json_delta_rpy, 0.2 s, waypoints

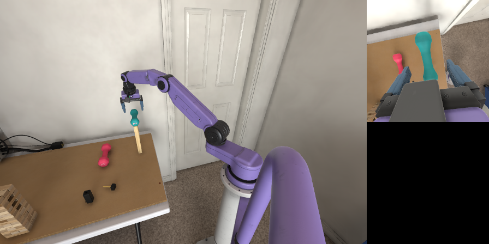R 683 -150 306, 19 -18 -97, -71 -70 0, 94. Camera 21 460 701, 40 -77 -50, -89 -46 0

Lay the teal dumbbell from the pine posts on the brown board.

{"arm": {"position": {"x": 2.0, "y": -0.6, "z": -8.0}, "grip": 0.62}}
